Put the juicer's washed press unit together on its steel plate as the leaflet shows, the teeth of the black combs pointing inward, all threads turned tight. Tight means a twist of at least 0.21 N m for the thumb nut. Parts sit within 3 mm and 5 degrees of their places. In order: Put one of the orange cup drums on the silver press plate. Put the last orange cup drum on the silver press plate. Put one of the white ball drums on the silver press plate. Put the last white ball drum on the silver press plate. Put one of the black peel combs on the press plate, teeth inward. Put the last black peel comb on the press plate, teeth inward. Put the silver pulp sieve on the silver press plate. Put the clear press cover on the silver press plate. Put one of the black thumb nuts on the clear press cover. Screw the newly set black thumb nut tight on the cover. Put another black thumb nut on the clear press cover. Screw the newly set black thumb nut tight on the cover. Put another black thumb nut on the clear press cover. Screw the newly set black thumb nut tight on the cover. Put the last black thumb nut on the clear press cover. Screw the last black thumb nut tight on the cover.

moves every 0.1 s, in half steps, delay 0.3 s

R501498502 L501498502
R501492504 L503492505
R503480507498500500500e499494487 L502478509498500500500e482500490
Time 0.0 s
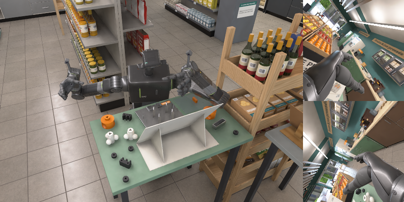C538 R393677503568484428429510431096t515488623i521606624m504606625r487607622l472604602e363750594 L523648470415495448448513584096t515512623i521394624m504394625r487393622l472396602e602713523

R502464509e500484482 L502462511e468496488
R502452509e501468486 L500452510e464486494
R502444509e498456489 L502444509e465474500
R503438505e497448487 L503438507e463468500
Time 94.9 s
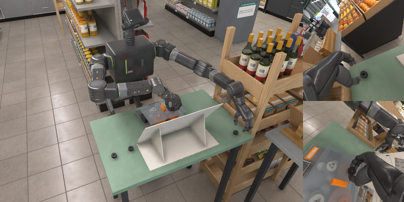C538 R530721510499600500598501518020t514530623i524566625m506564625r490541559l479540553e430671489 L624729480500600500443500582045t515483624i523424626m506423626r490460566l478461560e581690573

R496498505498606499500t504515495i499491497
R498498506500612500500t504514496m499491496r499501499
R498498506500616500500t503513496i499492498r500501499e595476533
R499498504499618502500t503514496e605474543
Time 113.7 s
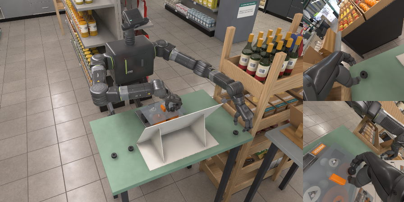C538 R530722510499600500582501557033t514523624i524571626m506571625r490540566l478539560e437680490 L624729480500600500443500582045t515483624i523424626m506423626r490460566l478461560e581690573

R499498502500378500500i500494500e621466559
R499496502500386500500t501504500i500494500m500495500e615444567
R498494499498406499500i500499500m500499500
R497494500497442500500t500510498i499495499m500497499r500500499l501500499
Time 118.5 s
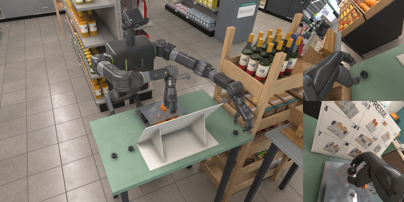C538 R530722511500600500509500400034t515522624i524571626m506571626r490541564l478540558e457664500 L624729480500600500443500582045t515483624i523424626m506423626r490460566l478461560e581690573

R499498502500462497500t500505500i500493500m500494500
R499496502501484498500t500505500i500498499m500495499
R499496502500502500500t500508498i499494498m500496498r500500499l500500499
R498498503500512500500t501518494i498490496m500492496r500500497l500500498
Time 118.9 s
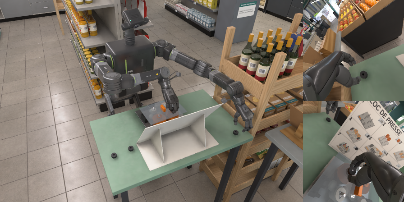C538 R530722511500600500551500414025t515526625i524566626m506565626r490540566l479539560e447663495 L624729480500600500443500582045t515483624i523424626m506423626r490460566l478461560e581690573

R498498503500530500500t501519494i498489497l501500497
R499496502500546500500t502520494i498489497m500490496r500500497
R499496502500560500500t503520494i498489497r500500497l501501497
R499496502500568500500t504522493i498488496m499488495r500500497e556504529
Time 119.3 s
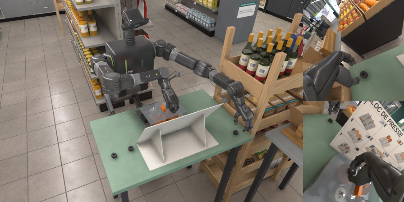C538 R530722511500600500544500410022t515528624i524564625m506565625r490540564l479539558e449664496 L624729480500600500443500582045t515483624i523424626m506423626r490460566l478461560e581690573

R496496502500562500500t504524492i498487496m499487495r500500497l500500498
R496496502500550500500t505526490m499486494r500500497l500500498
R496496502500530500500l500500498
Rt504525491m499487494r500501497l500501498
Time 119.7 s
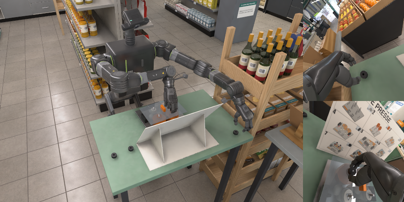C538 R530722511500600500502500400021t514528624i524564625m506565625r490540560l479540555e459665501 L624730480500600500443500582045t515483624i523424626m506423626r490460566l478461560e581690573

Rl500501498
R497496500500500500500t503523492
Rt503522493i498487496m500488495r499501499l500501499
R496496502500498500500t502515496i499492498m500492497r500501500
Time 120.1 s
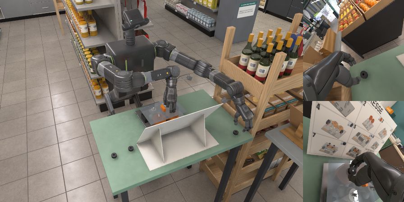C538 R530722511500600500489500401021t515529624i524564626m506565625r490540558l479540553e462666502 L624729480500600500443500582045t515483624i523424626m506423626r490460566l478461560e581690573

R496496502500488500500t500504499i500498499m500498499r500500501
R497496500500476500500t500499500i500501500m500501500r500499500l500499501
R497496500500460500500t500499500i500501500m500501500e473490485
R497498500500442500500t500499500i500502500m500502500
R497498500500418500500t500498500i500502500m500503500
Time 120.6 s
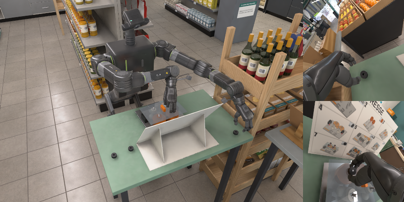C538 R530722511500600500494500400023t515527624i524565626m506565625r490541557l478541551e461665502 L624729480500600500443500582045t515483624i523424626m506423626r490460566l478461560e581690573

R497498500501400498500t500495500i499506500m500506500r500500502l501500502e418500462
R494498501501392498500t500496500i499504500m500504500r500500504l501498503
R494496501501390498500t500505500i500495500m501495500r500500509l501499507e409510468
R497498500501392498500t500507499i500494499m501496499r500500507
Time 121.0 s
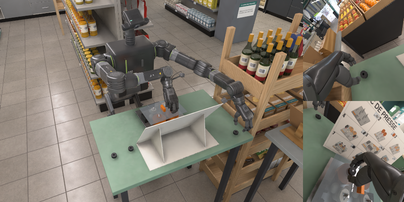C538 R530722511499600500547500412029t515524624i524569626m506569625r490540557l478540552e448664496 L624729480500600500443500582045t515483624i523424626m506423626r490460566l478461560e581690573

R498498499501398498500t500503500i500497500m500498500e439506485
R497498500501414498500t500501500i500497499m500499500
R497496500500442497500t500510497i499492498m500494498r500500499l500500499
R497498500501492498500t501521493i498487496m500489496r500500497l500500497
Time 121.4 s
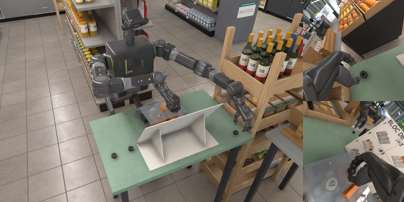C538 R530722511499600500592501460024t515527624i524567626m506567625r490540565l479539559e436666491 L624729480500600500443500582045t515483624i523424626m506423626r490460566l478461560e581690573

R497498500500540500500t502522492i498487496m500488495l501500497
R498498503499578502500t501517495i499491497m499491497r500500497e534512505
R499498502500600500500t501515496i499491498r500500497l501501498
R499498502500612500500t501516496l500500498
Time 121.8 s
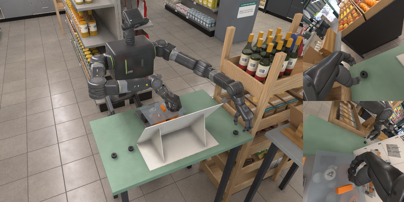C538 R530722511500600500598500479021t516529623i524565625m507566625r490540563l479539557e431666490 L624729480500600500443500582045t515483624i523424626m506423626r490460566l478461560e581690573

R497498500498614499500t502518495i498491498r500500497l500500498
R499498502499616502500t502519494l500500498e599480541
R499498502499612502500t502517495r500501497l500501498
R497498500499598502500t502515495i499492497m500492497l500501498e581484545
